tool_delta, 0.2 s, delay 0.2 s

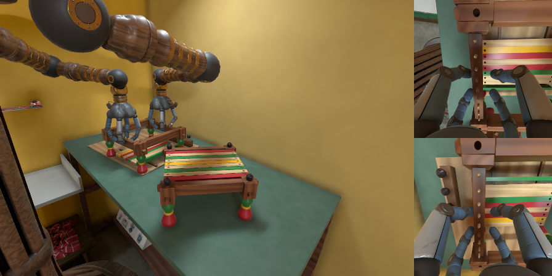R -247 377 1128, 0 100 0, -99 0 -15, 56, tips 0 -39 179, 37 0 179, -1 36 179, -38 -3 179. L -393 377 926, 0 100 -2, -15 2 99, 57, tips 0 37 179, 41 -4 180, 4 -40 180, -36 -1 179. Base. Camera 517, 1 37 93, 100 -3 0

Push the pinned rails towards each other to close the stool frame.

R508508501499501500486t500504499i500500499m500500499r503504499 L493508500499500500486t500500500i492507498m492507498r500500500 B500500500
